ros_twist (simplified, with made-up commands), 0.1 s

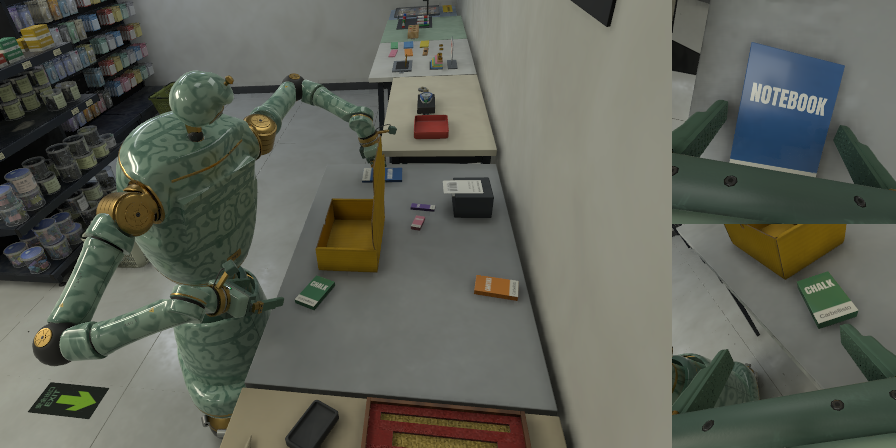R 430 -157 60, 11 85 -51, 99 -12 1, 110. L 380 556 17, 28 12 -95, 43 -90 1, 110. Base. Camera 1075 -704 805, -49 66 -57, 84 54 -9

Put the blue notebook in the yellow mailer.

right_twist: {linear: {x: 0.000, y: 0.000, z: 0.000}, angular: {x: 0.00, y: 0.00, z: 0.00}}
right_gripper: {position: 0.110}
left_twist: {linear: {x: 0.000, y: 0.000, z: 0.000}, angular: {x: 0.00, y: 0.00, z: 0.00}}
left_gripper: {position: 0.110}
cmd_vel: {linear: {x: 0.000, y: 0.000}, angular: {z: 0.00}}
